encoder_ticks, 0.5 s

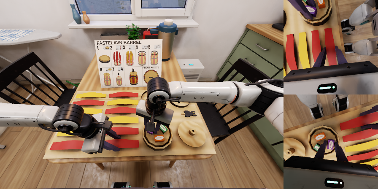R joints 74 24 -89 112 -105 91 -68, 357 -46 54, -1 0 -100, 40 92 0, 36. L joints 84 54 -112 133 -110 53 -6, 300 112 28, 1 -34 -94, -100 -2 0, 38. Torso joints 319. Base. Head 0 49. Camera 148 0 536, 66 0 -75, 0 -100 0
2889,2316,1041,3325,851,3080,1271,36,3001,2663,772,3563,798,2654,1974,38,319,0,0,2048,2047,2602

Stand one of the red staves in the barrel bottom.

2941,2317,1099,3351,918,3117,1284,30,3064,2735,807,3562,968,2646,1827,0,323,0,0,2048,2045,2602
